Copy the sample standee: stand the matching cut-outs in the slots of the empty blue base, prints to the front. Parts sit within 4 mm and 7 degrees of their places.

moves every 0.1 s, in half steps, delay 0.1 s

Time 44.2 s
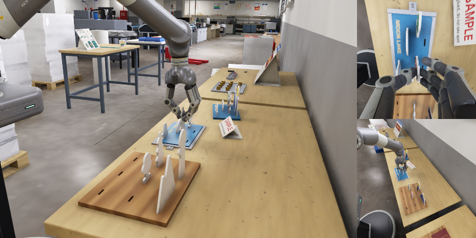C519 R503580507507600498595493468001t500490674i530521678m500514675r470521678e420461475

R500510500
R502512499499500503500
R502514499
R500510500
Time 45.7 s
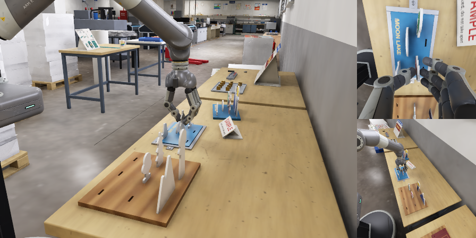C519 R503582507505600497595494468008t500486674i530522678m500517675r470522678e420462475

R497446466t500493501i500499500m500502502r500499500
R493438439t500495501
R490448416m500501501
R488466403501500502500
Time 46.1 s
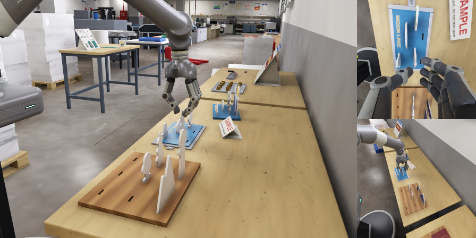C519 R502572500506600497595494468017t500479675i530520678m500519677r470520678e416456471

R490476398
R489478396
R488478397
R488478397
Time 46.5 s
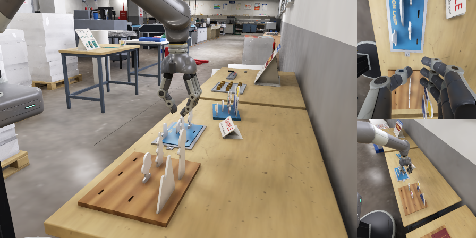C519 R500565478506600498595494468019t500478676i530520678m500520678r470520678e410450461

R489478396
R490478398
R488480397500502500500
R489478396
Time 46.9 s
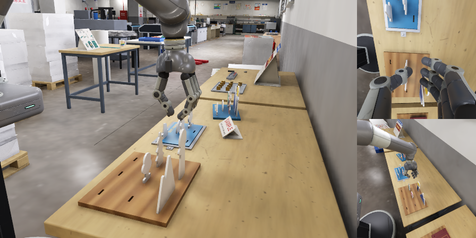C519 R497560456505600498595494468019t500478676i530520678m500520678r470520678e406446452

R489478396
R490478398
R490480398
R489484396
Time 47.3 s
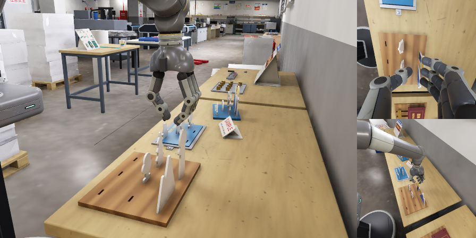C519 R495556433506600498594494468019t500478676i530520678m500520678r470520678e402445445

R488500399
R489518410
R493540439
R498552468
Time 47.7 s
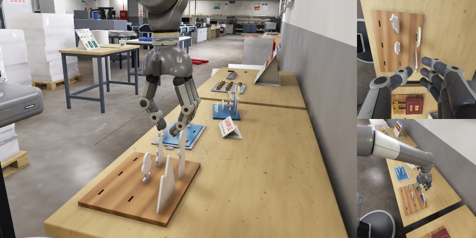C519 R493555411506600498594494468019t500478676i530520678m500520678r470520678e402446437

R498544487
R499530498
R500514500
hold
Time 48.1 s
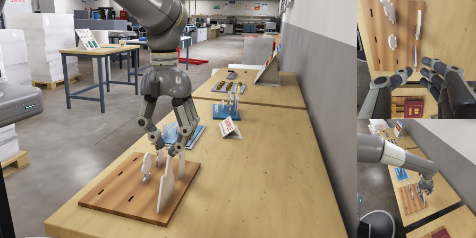C519 R492565407505600498594494468019t500478676i530520678m500520678r470520678e405449434

hold
hold
R498512501
R498530501
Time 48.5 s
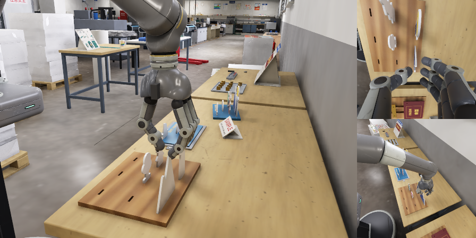C519 R492565407506600498594494468019t500478676i530520678m500520678r470520678e406449434

R498548501
R500556500
R500548500
R500532500
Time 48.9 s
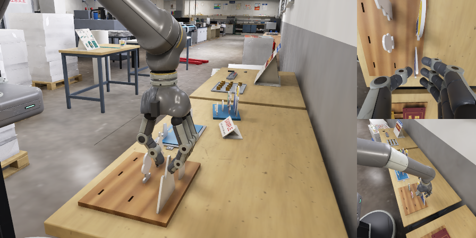C519 R492576407505600498595495468019t500478676i530520678m500520678r470520678e409452433

R498514501
hold
R500498500
hold
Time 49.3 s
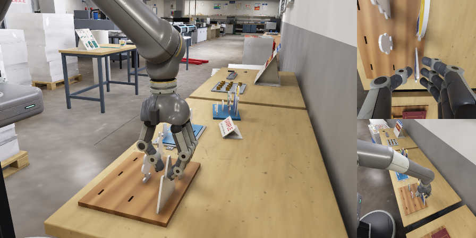C519 R492579407506600498594494468019t500478676i530520678m500520678r470520678e411454433

Rt500503501m500498500
Rt500507498m500495498
Rt500507498m500495498
Rt500508498m500495498
Rt500506498m500495498
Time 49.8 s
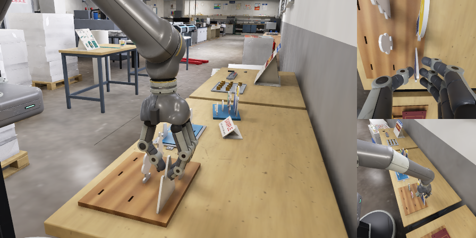C519 R492579407506600498594494468010t500483675i530520678m500516677r470520678e411454433

Rt500506498m500495498
Rt500506498m500495498
Rt500505499m500495498
hold
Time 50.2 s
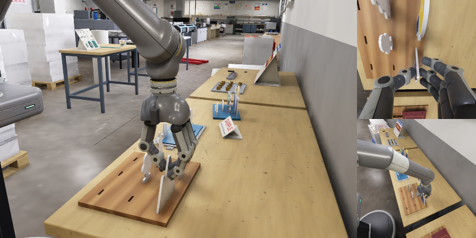C519 R492579407506600498594494468001t500488673i530520678m500513675r470520678e411454433

hold
R500492500m500494498
R500482500
R500472500
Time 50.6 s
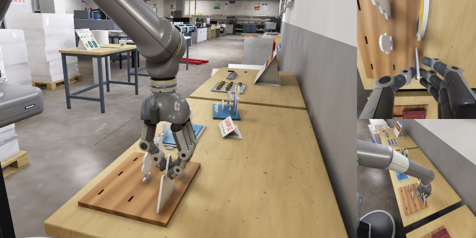C519 R492578407506600498594494468001t500489674i530520678m500513676r470520678e410453433

R500468500
R500478500500502500500
hold
hold
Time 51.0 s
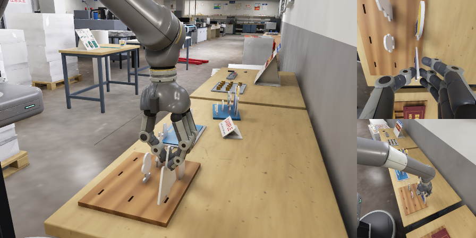C519 R492573407506600498594494467001t500489674i530520678m500513676r470520678e408451434

R500482500
R500458500
R500430500
R500408500
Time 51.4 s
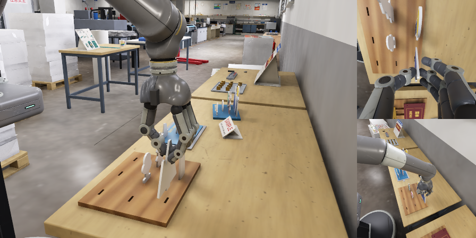C519 R492567407506600498594494467001t500489674i530520678m500513676r470520678e406450434

R500396500
R501396506
R505404524498498501500
R510418548
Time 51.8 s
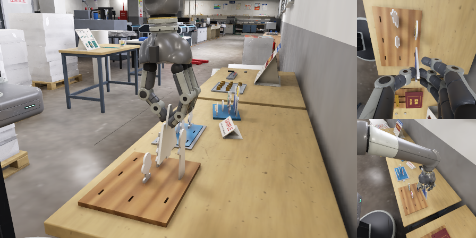C519 R492544408506600498594493467001t500489674i530520678m500513676r470520678e399445437

R516452574
R521488594
R522512600
R521522603
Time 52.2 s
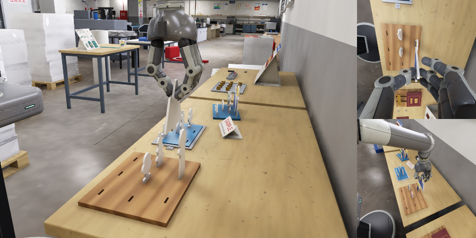C519 R496536425506600497594493468001t500489674i530520678m500513676r470520678e397442443

R521526601
R521526601
R522524600
R521524601500498500500
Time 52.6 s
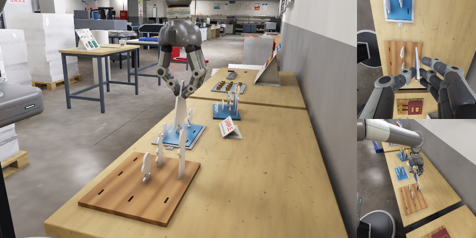C519 R501542448505600497594494468001t500489674i530520678m500513676r470520678e401444450

R521526601
R521524599500500500500
R521524599
R521524601
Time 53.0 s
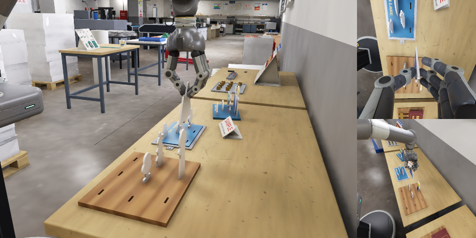C519 R505547470505600496595494468001t500489674i530520678m500513676r470520678e408448457

R521526601499498498500
R521526601
R520524599
R521524599500500500500
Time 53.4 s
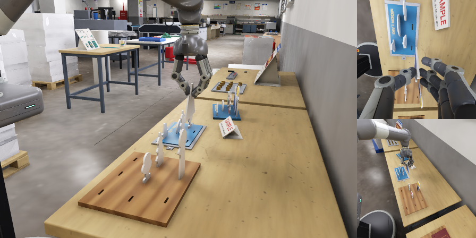C519 R510553492505600496595494469001t500489674i530520678m500513676r470520678e415454466

R521528599e536546542
R521532597
R518544587
R515556575
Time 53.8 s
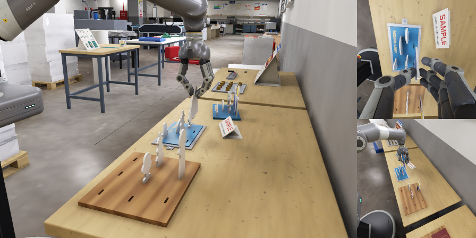C519 R514560514504600495595494469001t500489674i530520678m500513676r470520678e423465477

R511564550
R505560524
R503546505
R500530500
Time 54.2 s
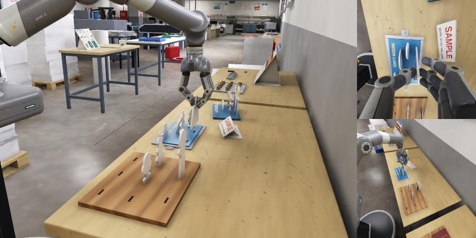C519 R516574523504600495595494469001t500489674i530520678m500513676r470520678e429476484

R500514500
hold
hold
hold
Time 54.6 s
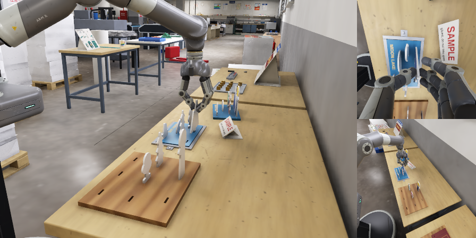C519 R516576523505600496595494469001t500489674i530520678m500513676r470520678e429476484

hold
R499502498
R498504496
R499506498
R500508500
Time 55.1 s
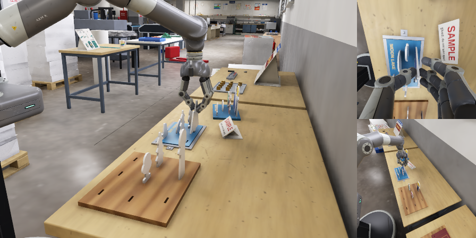C519 R516577523505600496595494469001t500489674i530520678m500513676r470520678e429476484

R500512500
R499514498497500499500
R499510498
hold
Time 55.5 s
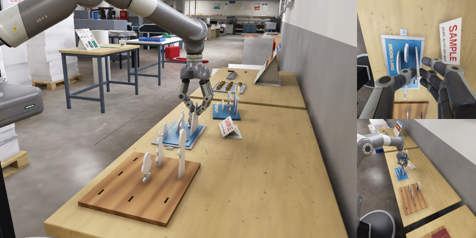C519 R516579523505600495595494469001t500489674i530520678m500513676r470520678e429477484

hold
Rt500503499m500496498
Rt500501500m500498500
Rt500499500i500501500m500501500r500501500
Rt500498500i500503500m500502500r500503500
R500498500t500497500m500503500
R499492498i500500499r500500499
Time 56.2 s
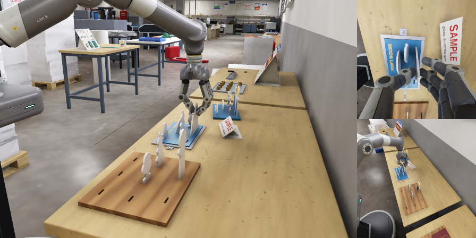C519 R516580523505600495595493469004t500487674i530522678m500515676r470522678e429477485

R499478494t500495500i500498500r500498500
R497466484t500493501m500502501
R491458455t500493502m500503502
R486458422503500501500
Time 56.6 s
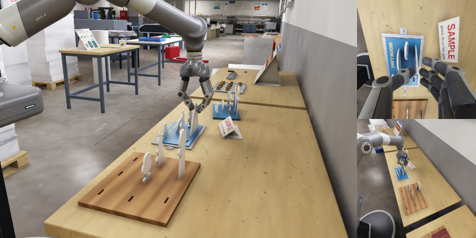C519 R516575521506600495595493469011t500483674i530521678m500517676r470521678e428474484

R483468401t500497501m500502501
R483478397
R483484397500502500500m500501500
R482484395t500499500
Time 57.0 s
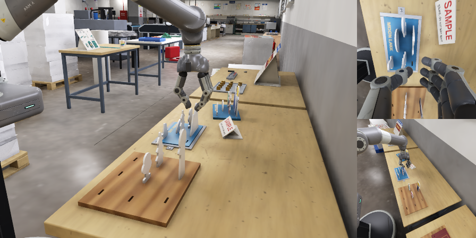C519 R513568502506600496595493469018t500479676i530521678m500519678r470521678e423463472

R481484393
R482484395501500502500
R482484395
R484484394500502500500
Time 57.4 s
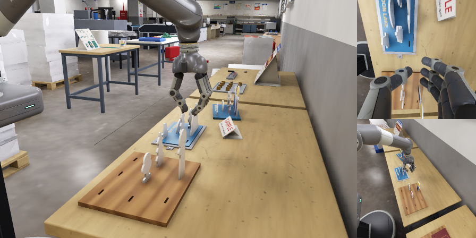C519 R509565479506600497595493468019t500478676i530521678m500520678r470521678e417455461

R482484395
R482484395501502502500
R483484397
R483486401
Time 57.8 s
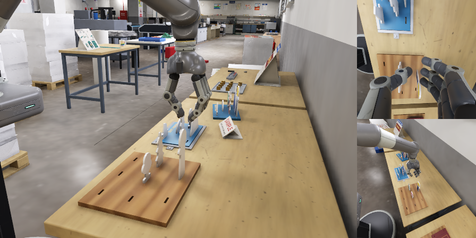C519 R505561456506600497594493467019t500478676i530521678m500520678r470521678e411451452

R486488416500500500500
R487490433
R492494453500500500500
R496496469
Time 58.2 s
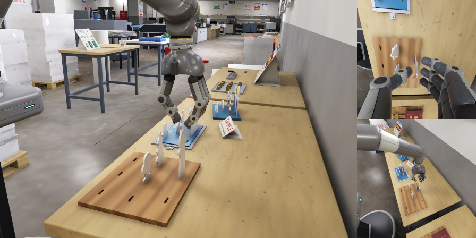C519 R502559437506600498594494467019t500478676i530521678m500520678r470521678e408449445

hold
R498498496
hold
hold
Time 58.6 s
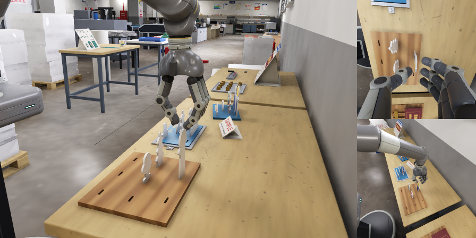C519 R501558433506600498594494467019t500478676i530521678m500520678r470521678e407449443

R500512500
R500528500
R500544500e514514489
R500554500
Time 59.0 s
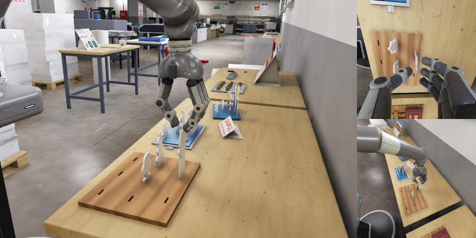C519 R501561433506600498594494467019t500478676i530521678m500520678r470521678e408449443

R500546500
R500528500
R498512501
hold
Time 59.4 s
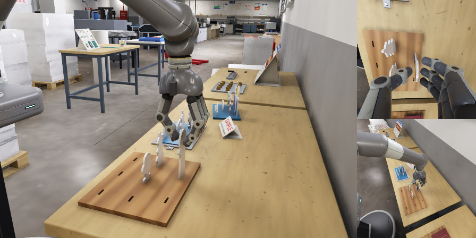C519 R501570433505600498594494467019t500478676i530521678m500520678r470521678e412452441

hold
Rt500504500m500498500
Rt500507498m500495498
Rt500507498m500495498
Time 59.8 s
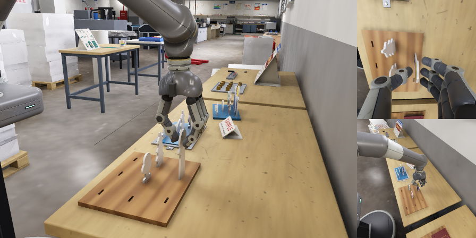C519 R501571433506600498594494467017t500479676i530521678m500519678r470521678e412452441

Rt500507498m500495498
Rt500506498m500495498
Rt500506499m500495498
Rt500506499m500495498
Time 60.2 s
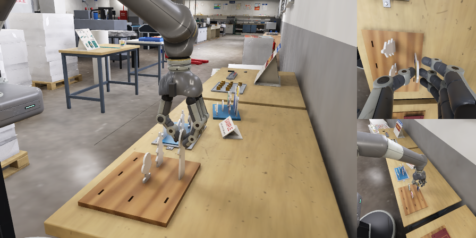C519 R501571433506600498594494467003t500487674i530521678m500513675r470521678e412452441

Rm500495498
Rt500505499
Rt500506499
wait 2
R500492500t500504498m500493497
R500484500
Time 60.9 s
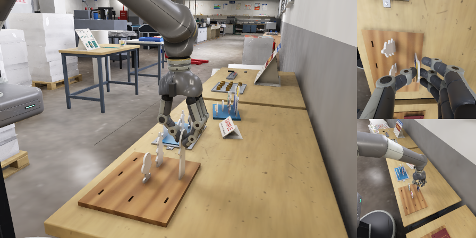C519 R501571433506600498594494467001t500490674i530521678m500514676r470521678e412452441

R502472499
R500468500
R500480500
hold
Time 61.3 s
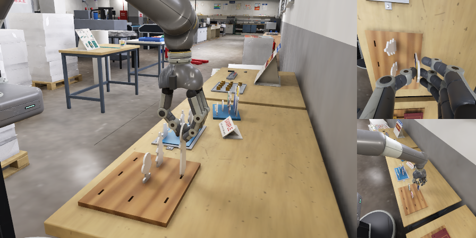C519 R501565433506600498594494467001t500490674i530521678m500514675r470521678e410451442

hold
hold
R501488511
R502478526
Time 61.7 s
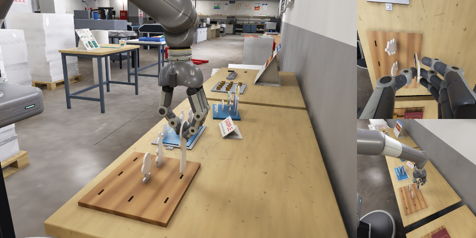C519 R501565433506600498594494467001t500490674i530521678m500514675r470521678e410451442

R506480557
R507486583
R509494600
R509496605
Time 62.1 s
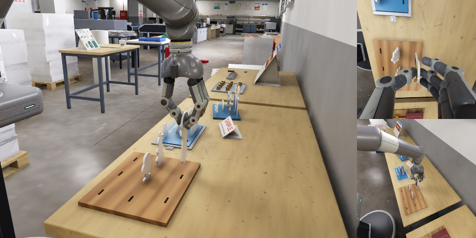C519 R502561444506600498594494467001t500490674i530521678m500514675r470521678e409449447

R509498605
R510498602500498500500
R510498602
R510498602
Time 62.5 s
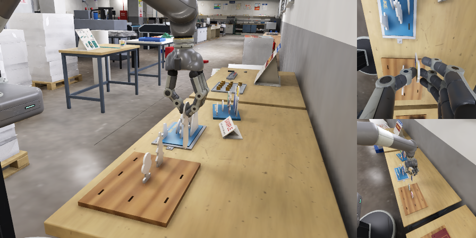C519 R504560467506600497594494468001t500490674i530521678m500514675r470521678e411451455

R509504600
R508510594500498500500
R507518574
R504526554
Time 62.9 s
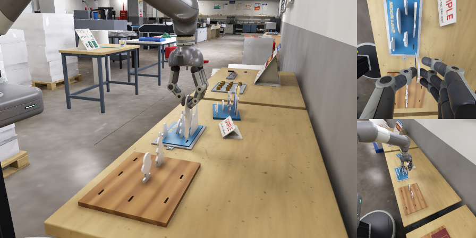C519 R506561489505600497595494468001t500490674i530521678m500514675r470521678e415454464

R502528528
R501524511
R500512500
hold
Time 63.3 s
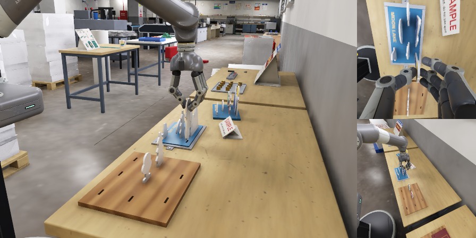C519 R507567497505600497595494469001t500490674i530521678m500514675r470521678e418458468

hold
R500500500
hold
R500504500
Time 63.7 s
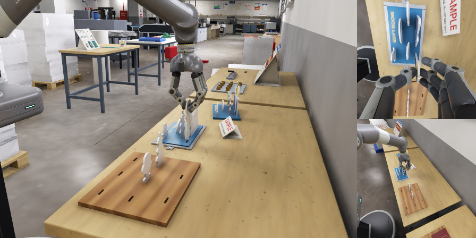C519 R507567497506600497595494469001t500490674i530521678m500514675r470521678e418458468

R499506498
R499508498
R500508500
R498512501
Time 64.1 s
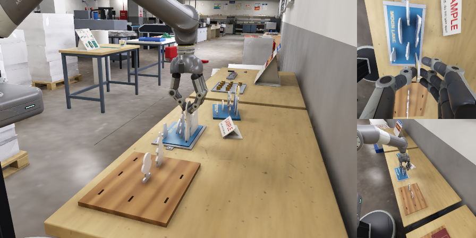C519 R507569497506600497595494469001t500490674i530521678m500514675r470521678e419458468

R498514501
R500510500
hold
hold
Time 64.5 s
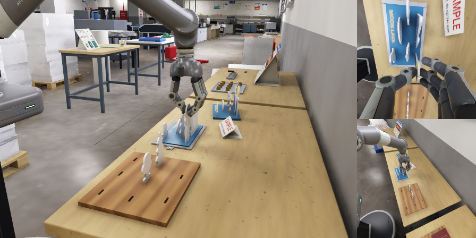C519 R507571497506600497595494469001t500490674i530521678m500514675r470521678e419459468

Rt500503499m500495498
Rt500501499m500498499
Rt500499500i500501500m500501500r500501500
Rt500498500i500503500m500502500r500503500
Rt500497500i500504500m500503500r500504500
Rt500495500i500505500m500504500r500505500
Rt500482501i500511500m500514501r500511500
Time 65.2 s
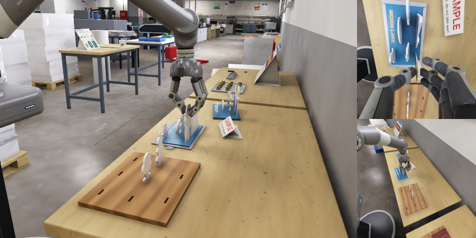C519 R507571497506600497595494469006t500488674i530524678m500517676r470524678e419459468

Rt500477501i500515500m500519502r500515500
Rt500480501i500510500m500514502r500510500
Ri500503500r500503500
hold
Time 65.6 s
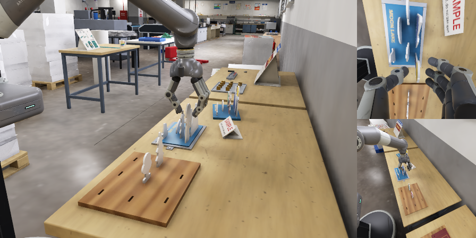C519 R507571497506600497595494469044t500466675i530537678m500534678r470537678e419459468

hold
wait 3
R500496500
R500492500
R499480498
